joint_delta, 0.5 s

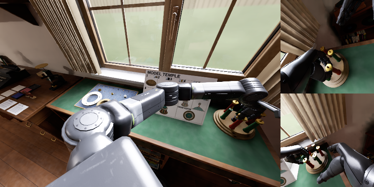R joints 70 50 -62 78 -78 41 -146, 628 -198 198, 1 80 -60, 100 -4 -4, 96, tips 15 -12 123, 21 106 124, 4 106 125, -13 107 122, -28 104 102. L joints 78 9 -67 62 53 -64 24, 647 -22 138, 0 -4 -100, -90 44 -2, 20, tips 14 -28 124, 24 -63 126, 6 -63 125, -10 -43 56, -22 -42 51. Torso joints 269. Base. Head 54 41. Camera 73 66 584, 41 61 -68, 80 -59 -5

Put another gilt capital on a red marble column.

R500500500501500500501500 L500502500504500498501506t500503500i500496500m500496500r500501500l501501501 B500500500
